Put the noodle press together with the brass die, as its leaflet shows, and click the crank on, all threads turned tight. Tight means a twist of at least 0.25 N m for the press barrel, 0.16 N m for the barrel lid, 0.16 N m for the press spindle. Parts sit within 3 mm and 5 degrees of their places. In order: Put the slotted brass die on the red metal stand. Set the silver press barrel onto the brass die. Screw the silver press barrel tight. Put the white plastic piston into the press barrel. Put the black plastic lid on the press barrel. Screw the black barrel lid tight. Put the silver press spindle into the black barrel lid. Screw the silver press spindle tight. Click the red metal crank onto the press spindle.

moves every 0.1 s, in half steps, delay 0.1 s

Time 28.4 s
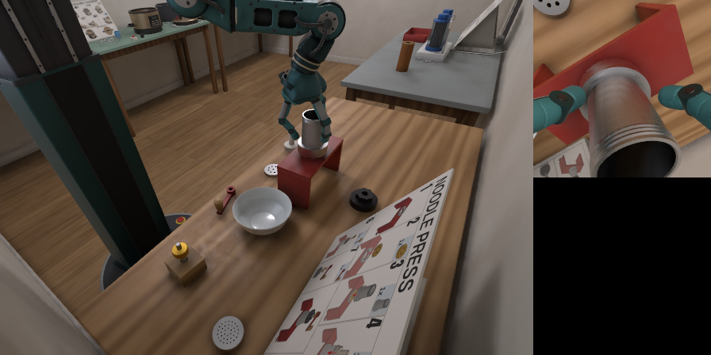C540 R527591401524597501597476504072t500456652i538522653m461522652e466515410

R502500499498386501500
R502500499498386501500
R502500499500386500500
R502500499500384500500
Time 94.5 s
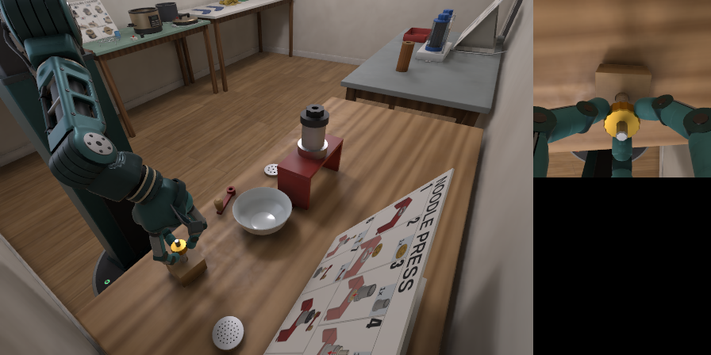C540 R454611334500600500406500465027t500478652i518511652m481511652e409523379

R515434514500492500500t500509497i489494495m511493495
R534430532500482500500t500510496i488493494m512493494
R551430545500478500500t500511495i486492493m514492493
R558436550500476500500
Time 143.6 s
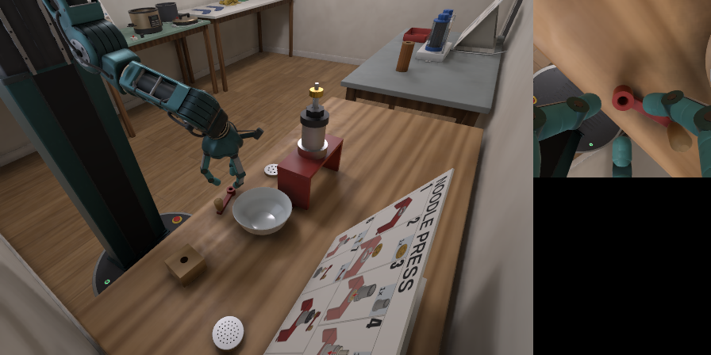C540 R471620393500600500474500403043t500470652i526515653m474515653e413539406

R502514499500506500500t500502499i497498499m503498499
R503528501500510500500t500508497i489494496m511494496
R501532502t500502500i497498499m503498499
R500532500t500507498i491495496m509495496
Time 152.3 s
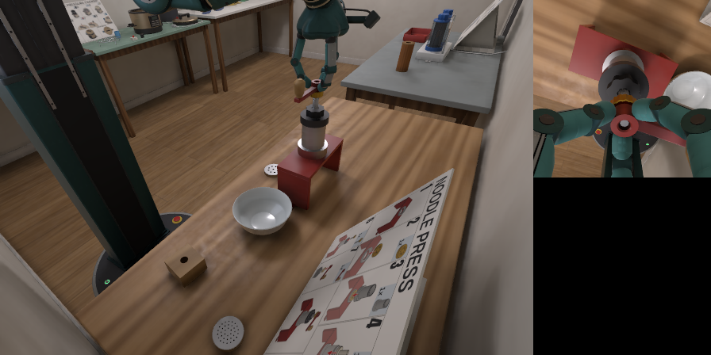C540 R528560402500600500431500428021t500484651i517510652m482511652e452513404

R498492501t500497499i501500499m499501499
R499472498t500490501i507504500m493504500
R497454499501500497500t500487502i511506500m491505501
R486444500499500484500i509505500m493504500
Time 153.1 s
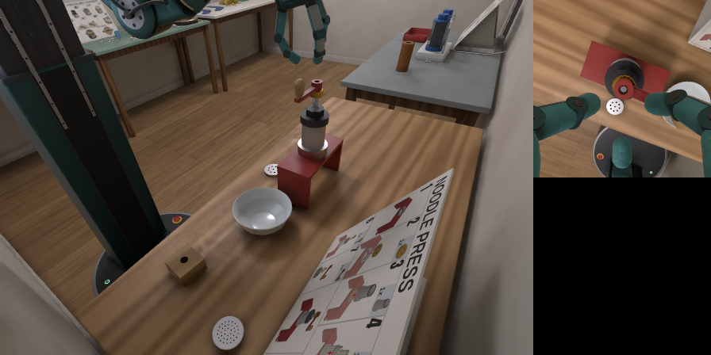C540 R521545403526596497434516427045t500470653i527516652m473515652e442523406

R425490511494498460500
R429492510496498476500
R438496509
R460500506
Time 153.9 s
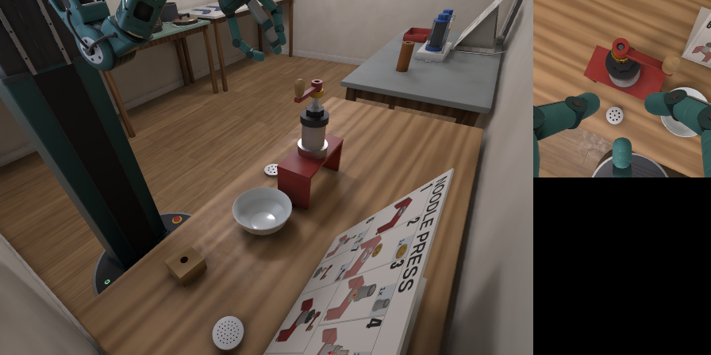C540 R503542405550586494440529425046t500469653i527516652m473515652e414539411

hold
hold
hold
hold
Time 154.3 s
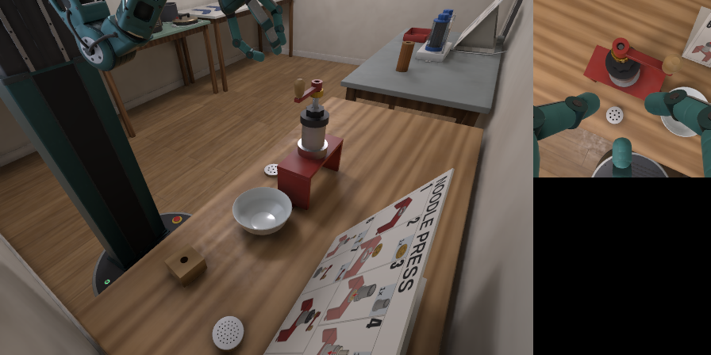C540 R503542405550586494440529425046t500469653i527516652m473515652e414539411

hold
hold
hold
hold
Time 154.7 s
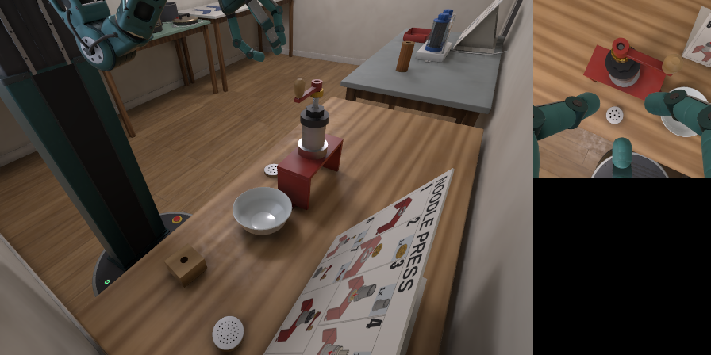C540 R503542405550586494440529425046t500469653i527516652m473515652e414539411

done
